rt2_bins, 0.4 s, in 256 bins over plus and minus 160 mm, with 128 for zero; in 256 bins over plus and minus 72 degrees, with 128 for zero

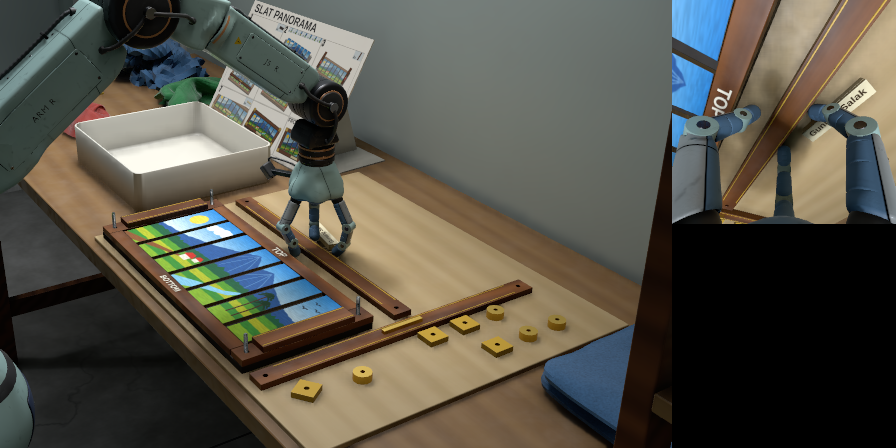R 546 8 829, 0 0 -100, 100 0 0, 62, tips 0 -38 146, 34 20 147, -34 20 146. Base. Camera -246 -1220 1561, 51 75 -43, 83 -55 2

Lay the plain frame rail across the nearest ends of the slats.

0 129 128 136 128 128 128 144 128 128 128 128 128 128 128 128 128 128 128 128
